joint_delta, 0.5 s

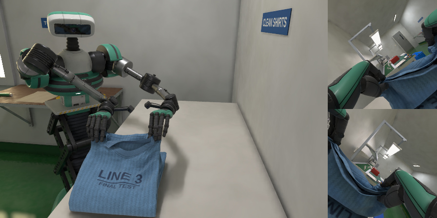R joints 115 8 -134 101 45 -106 137, 559 -134 174, 48 -49 -73, 56 -47 68, 4, tips 12 31 125, 21 50 125, 4 51 128, -13 48 122, -28 49 109. L joints 71 22 -61 53 134 -34 -78, 707 1 194, 38 -57 -72, -35 63 -69, 0, tips 19 -37 124, 22 -52 126, 3 -46 125, -12 -47 122, -28 -49 109. Torso joints 264. Base. Camera 1367 -512 589, -72 62 -32, 65 76 0

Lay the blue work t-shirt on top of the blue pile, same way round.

R443472517484477441516496t505522493i499488495m501491496r500499499l500500500 L432544541566517507450500t501465482i496524489m503509495r500500500l500499500 B500500500
